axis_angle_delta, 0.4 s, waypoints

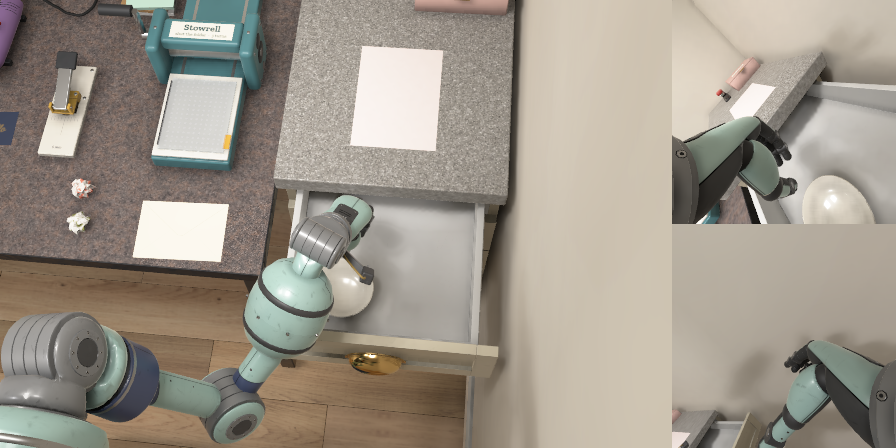R 447 -75 475, 6 86 -51, 100 -8 -1, 96, tips 15 -12 123, 21 106 124, 4 106 125, -13 107 122. L 381 542 131, -12 1 -99, -35 -93 3, 26, tips 15 -26 125, 24 -67 125, 6 -67 125, -10 -40 66. Camera 501 -22 1455, -10 40 -91, 99 11 -6

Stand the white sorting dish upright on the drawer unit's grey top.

right position: 0.0 0.0 0.0; rotation: 0.40 -0.90 0.18 0.1
left position: -1.6 1.7 -2.1; rotation: -0.51 -0.60 0.62 26.3; gripper: 2.6; thumb: 0.0 0.0 0.0; index: 0.0 0.0 0.0; middle: 0.0 0.0 0.0; ring: 0.0 0.0 0.0
